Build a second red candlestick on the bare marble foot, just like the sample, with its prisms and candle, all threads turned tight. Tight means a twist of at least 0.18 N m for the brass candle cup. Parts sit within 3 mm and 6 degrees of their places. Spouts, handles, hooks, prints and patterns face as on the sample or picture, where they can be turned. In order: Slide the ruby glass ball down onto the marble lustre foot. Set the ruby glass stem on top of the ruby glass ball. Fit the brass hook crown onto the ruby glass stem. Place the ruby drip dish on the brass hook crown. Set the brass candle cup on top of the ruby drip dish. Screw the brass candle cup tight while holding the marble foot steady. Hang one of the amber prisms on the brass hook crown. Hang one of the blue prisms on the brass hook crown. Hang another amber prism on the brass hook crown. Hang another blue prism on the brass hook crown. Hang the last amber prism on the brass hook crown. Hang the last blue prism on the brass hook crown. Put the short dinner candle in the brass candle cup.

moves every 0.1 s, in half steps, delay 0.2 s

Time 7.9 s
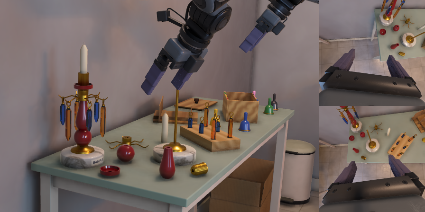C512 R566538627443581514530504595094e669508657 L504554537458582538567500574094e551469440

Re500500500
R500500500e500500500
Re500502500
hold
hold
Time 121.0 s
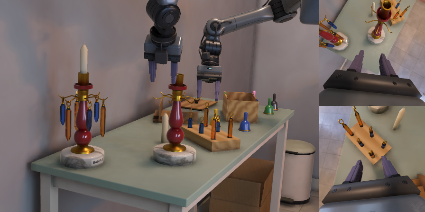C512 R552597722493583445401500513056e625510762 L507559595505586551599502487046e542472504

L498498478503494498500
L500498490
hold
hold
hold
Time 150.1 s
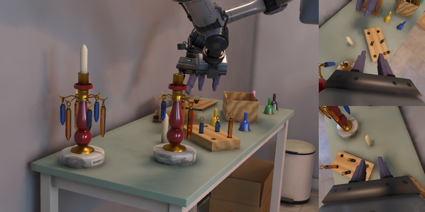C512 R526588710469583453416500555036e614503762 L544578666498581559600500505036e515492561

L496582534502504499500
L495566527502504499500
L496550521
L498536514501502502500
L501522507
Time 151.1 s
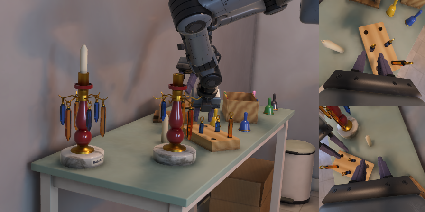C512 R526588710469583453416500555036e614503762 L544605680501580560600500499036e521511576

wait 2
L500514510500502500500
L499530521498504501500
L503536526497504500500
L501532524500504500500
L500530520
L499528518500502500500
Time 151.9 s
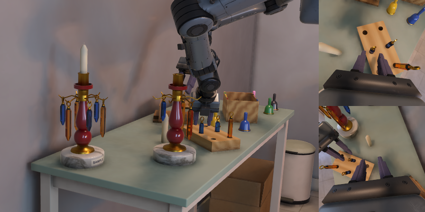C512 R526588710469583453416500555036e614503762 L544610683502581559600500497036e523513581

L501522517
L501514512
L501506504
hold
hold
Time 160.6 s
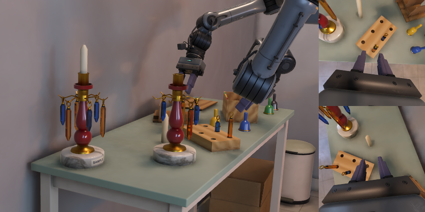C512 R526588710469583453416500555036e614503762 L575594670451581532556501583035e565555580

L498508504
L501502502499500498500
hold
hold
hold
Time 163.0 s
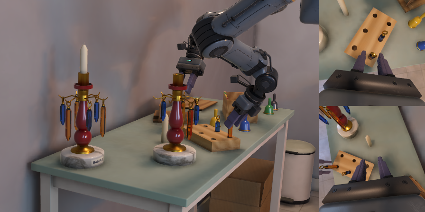C512 R526588710469583453416500555036e614503762 L568610678458582539569500573035e539528600

hold
L500500500500500500495
hold
hold
L500478500
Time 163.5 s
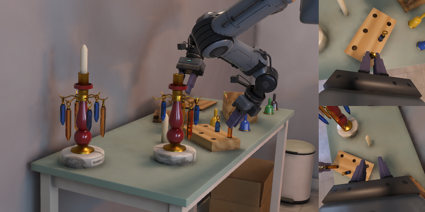C512 R526588710469583453416500555036e614503762 L568610678458582539569500573015e539528600

L500456500
L496448501500502500500
L488444504501504502500
L467438510501512502500
L447436517500520500500
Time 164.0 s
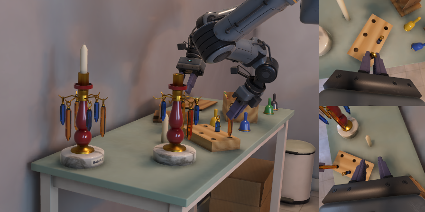C512 R526588710469583453416500555036e614503762 L568600678459582540570500572015e539531596

L426438520500526500500
L421442522500528500500
L415446518500530500500
L411448517500534500500
L407452512500534500500
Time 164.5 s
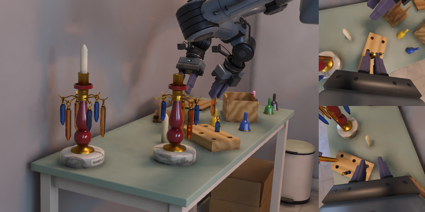C512 R526588710469583453416500555036e614503762 L550584683468582548583500555015e527517590

L408456506502534499500
L410462499502536499500
L409468491500538500500
L413476480500536500500
L418484468500536500500
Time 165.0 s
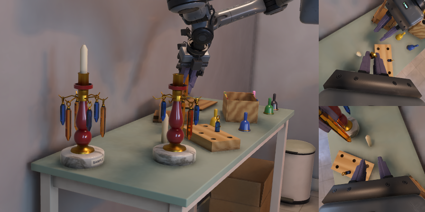C512 R526588710469583453416500555036e614503762 L525572684486582556597500524015e517499576

L428496455500536500500
L435504447500536500500
L444512439500538500500
L454516435500538500500
L462522433500536500500
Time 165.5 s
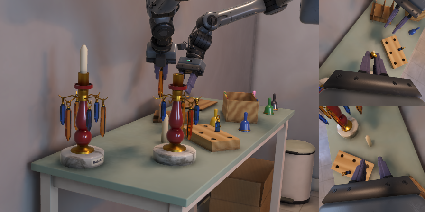C512 R526588710469583453416500555036e614503762 L506569675504582557600500493015e515491564

L467526432500536500500
L471528431500536500500
L475528433500536500500
L481532434498536501500
L482532435498536501500
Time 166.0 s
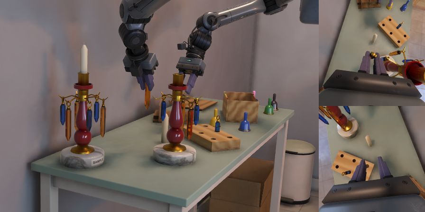C512 R526588710469583453416500555036e614503762 L495576654525581552590500456015e515488559

L489530440500534500500
L495526448500532500500
L502524458498528501500
L505518468498522501500
L505512481500514500500
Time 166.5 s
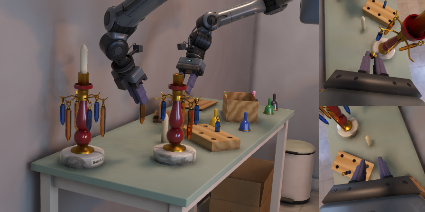C512 R526588710469583453416500555036e614503762 L492584638540582541571501430015e514487563

L504508489500508500500
hold
L502500499500502500500
L500500500
hold
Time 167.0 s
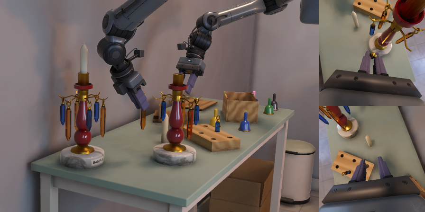C512 R526588710469583453416500555036e614503762 L493587634544582537564501423015e514487566

hold
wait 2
L518502504
L533506507499500498500
L535508508
L528508506
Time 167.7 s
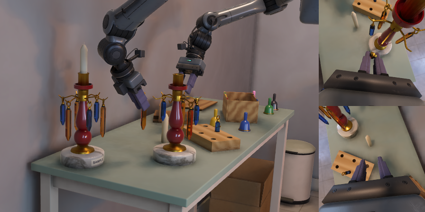C512 R526588710469583453416500555036e614503762 L494587634544582537563501423015e514487565

L522510503
L517512502
L512510503
L510508503
hold
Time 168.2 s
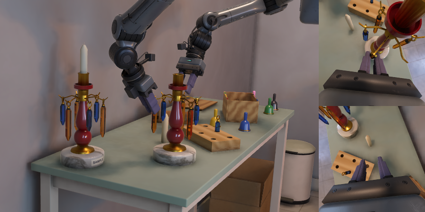C512 R526588710469583453416500555036e614503762 L502590636545582536563500423015e514488563

hold
hold
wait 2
L500500500500500500521
hold
hold
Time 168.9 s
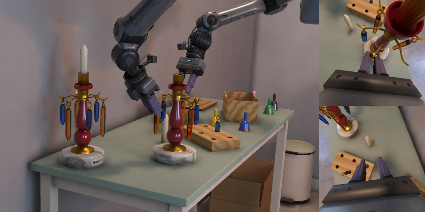C512 R526588710469583453416500555036e614503762 L503591636545582536563500423015e514489563

hold
hold
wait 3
L491482492
L480460485
L471436490500494500500
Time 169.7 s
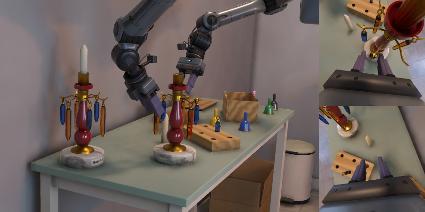C512 R526588710469583453416500555036e614503762 L503591636545582536563500423036e514489563

L474418503500486500500
L490414529500480500500
L511418555502476499500
L530430573502474499500
L544444578500474500500
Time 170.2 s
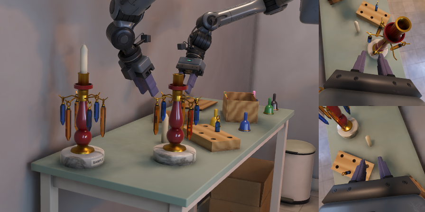C512 R526588710469583453416500555036e614503762 L498573636541582540571500429036e514479556

L559464575500474500500
L571480574502472499500
L579500568502472499500
L582516562503472500500
L583528554503472500500
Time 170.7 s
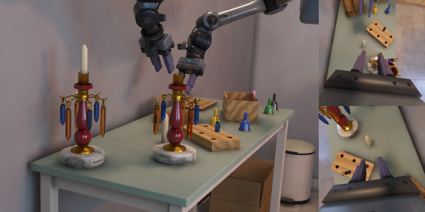C512 R526588710469583453416500555036e614503762 L511560657529582550586500449036e515480554

L583538547502472499500
L582550542502472499500e502544532
L578556538500470500500
L574562533500470500500
L570568531503470500500
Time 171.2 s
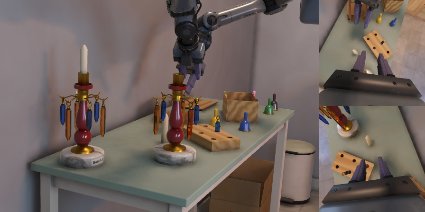C512 R526588710469583453416500555036e614503762 L534569672515581557597500474036e515491561

L568574528501470502500
L564576526500470500500
L555576528500470500500
L544574527501472502500
L531564524501476502500
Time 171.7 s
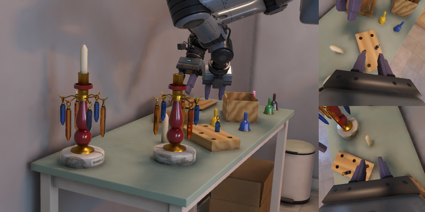C512 R526588710469583453416500555036e614503762 L553588680498581559600500503036e520510574

L519552521500482500500
L510536515500488500500
L505522509500492500500
L501510504
hold
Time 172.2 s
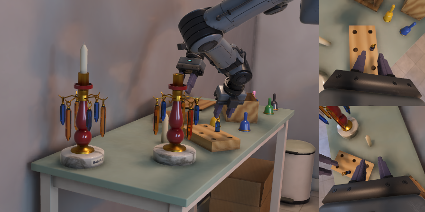C512 R526588710469583453416500555036e614503762 L561603686487581558597500522036e529524583

L500500500
hold
hold
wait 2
L496514511503502500500
L493530521
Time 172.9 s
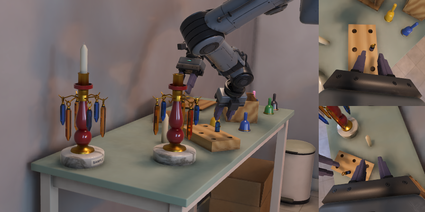C512 R526588710469583453416500555036e614503762 L562605687485581557597500525036e530525584

L493536523500504500500
L496532524
L495530522500502500500
L495528519
L496522514
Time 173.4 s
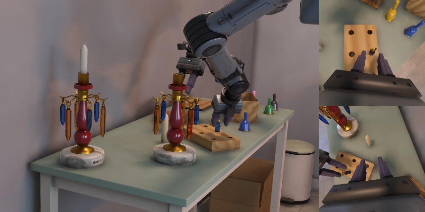C512 R526588710469583453416500555036e614503762 L560613693487580558597500522036e532526588

L499514511
hold
hold
hold
hold
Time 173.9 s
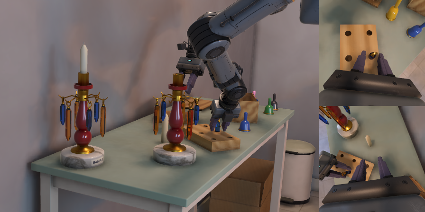C512 R526588710469583453416500555036e614503762 L559617696487580559598500522036e535528592

hold
L500500500500500500477
hold
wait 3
L500500500500500500496
hold
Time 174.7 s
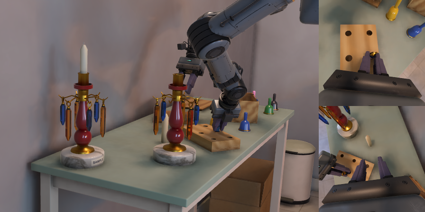C512 R526588710469583453416500555036e614503762 L559617696487580559598500522015e535528592

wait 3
L500480500
L499458498
L498448494500502500500
L499448486500504500500
L498452458500508500500
L498460430500512500500
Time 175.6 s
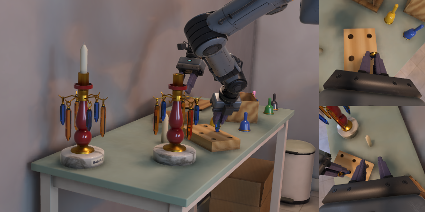C512 R526588710469583453416500555036e614503762 L559610695487580559598500521015e532525590

L498472410500516500500
L499484402500518500500
L498490397500520500500
L497490396500520500500
L494488395500522500500
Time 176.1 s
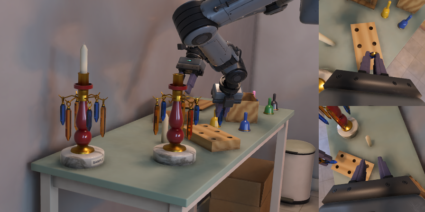C512 R526588710469583453416500555036e614503762 L559600675494580560600500509015e523517572

L492488397499524498500
L486486399499524498500e501446405
L478484401500526500500e508442407
L468482405500526500500e522450401
L461482406500526500500e534460402
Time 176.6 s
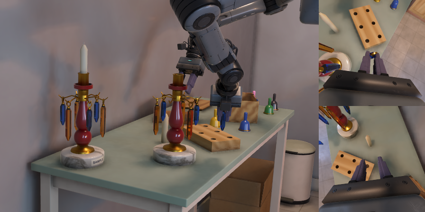C512 R526588710469583453416500555036e614503762 L557597649506580560600500490015e521505544

L451480412500528500500
L440480420499530498500
L427480433499532498500
L419484442500532500500
L410486454500534500500
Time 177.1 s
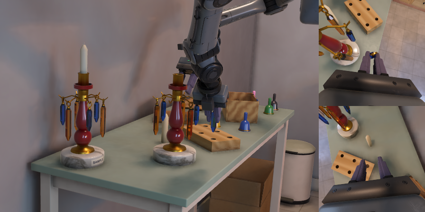C512 R526588710469583453416500555036e614503762 L545591621523580556593500462015e529491521

L407488466498534501500
L408490483498532501500e460472559
L418494496499530498500
L435498511500526500500
L456502519498522501500
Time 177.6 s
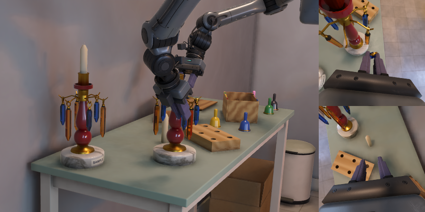C512 R526588710469583453416500555036e614503762 L521587610539580546576500436015e524483526

L475502517498514501500
L484502512500508500500
L494502505500504500500
hold
hold
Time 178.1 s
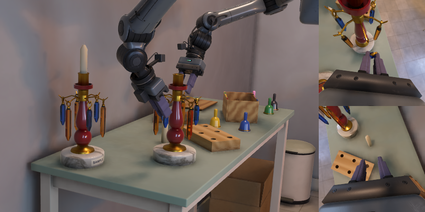C512 R526588710469583453416500555036e614503762 L509587613546580538564500423015e518481542

hold
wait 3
L505502516
L512502531
L514506534
L512508529
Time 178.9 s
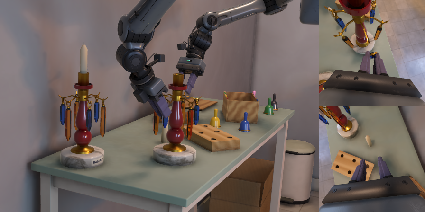C512 R526588710469583453416500555036e614503762 L509587615546580538564500423015e517481543

L507510522
L505512519
L504512512
L503508508
L501504504
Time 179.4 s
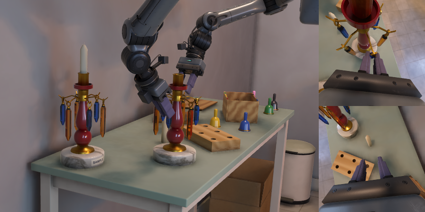C512 R526588710469583453416500555036e614503762 L512589622546580538563500423015e516484547

hold
hold
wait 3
L499500498
hold
hold
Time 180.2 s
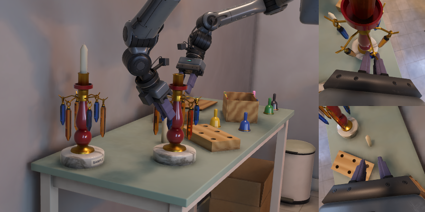C512 R526588710469583453416500555036e614503762 L513591624546580538563500423015e516485548

hold
L500500500500500500521
hold
hold
hold
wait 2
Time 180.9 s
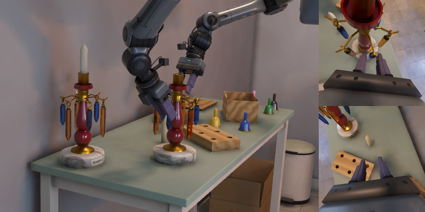C512 R526588710469583453416500555036e614503762 L513591623546580538563500423035e516485548

hold
hold
R490506480498500501512 L491482492
R478512459 L479466483500498500500
R466516438498500501500 L468454472500490500500
R463518430498500501500 L465454469500482500500
